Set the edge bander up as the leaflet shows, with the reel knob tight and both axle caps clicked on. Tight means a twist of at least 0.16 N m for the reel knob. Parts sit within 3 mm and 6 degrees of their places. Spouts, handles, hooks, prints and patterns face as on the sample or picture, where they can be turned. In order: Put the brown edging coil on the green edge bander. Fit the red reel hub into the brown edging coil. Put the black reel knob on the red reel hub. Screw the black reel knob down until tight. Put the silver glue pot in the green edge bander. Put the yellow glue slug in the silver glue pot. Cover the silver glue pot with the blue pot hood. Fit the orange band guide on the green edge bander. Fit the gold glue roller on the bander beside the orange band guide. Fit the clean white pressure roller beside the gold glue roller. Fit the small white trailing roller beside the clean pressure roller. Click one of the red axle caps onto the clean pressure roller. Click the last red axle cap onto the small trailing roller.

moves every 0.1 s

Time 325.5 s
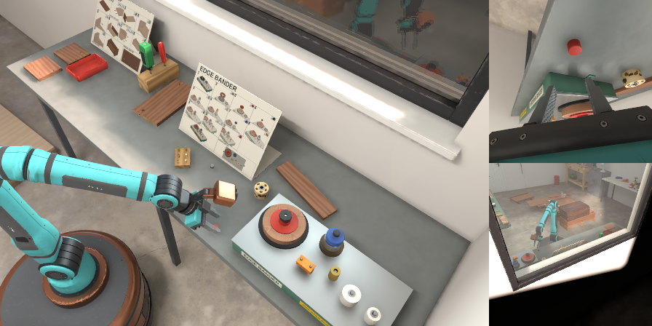C551 R480774414562579500500500600048

R476517517500497501500
R485511510
hold
hold
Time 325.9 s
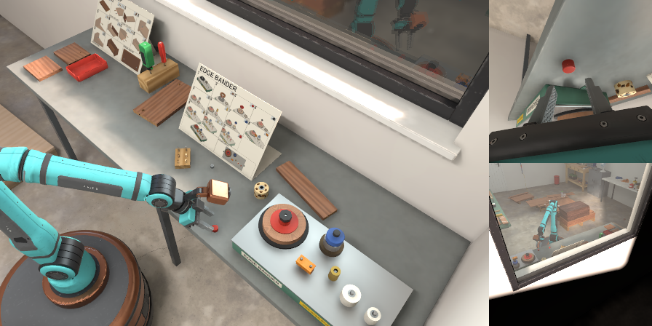C551 R475778418561579501498500600048

hold
hold
R502506500
R505514500
R507522500
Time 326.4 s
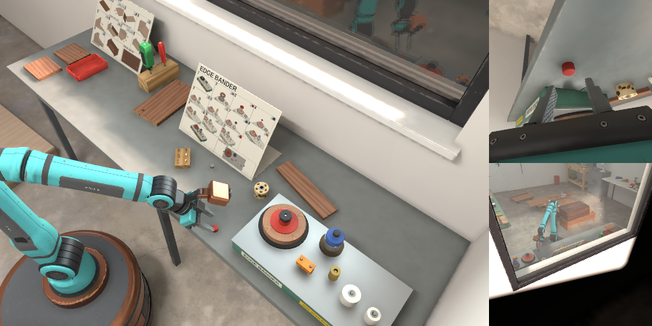C551 R476780418561579501498500600048

R508525500
R507523500
R505518500
R503512500
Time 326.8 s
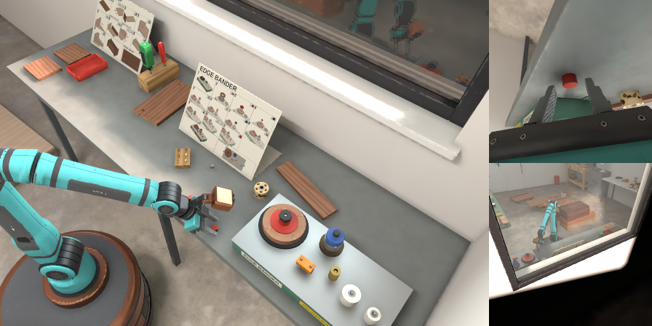C551 R479788418561579501498500600048

hold
hold
R499499500500500500460
R499498500500500500460
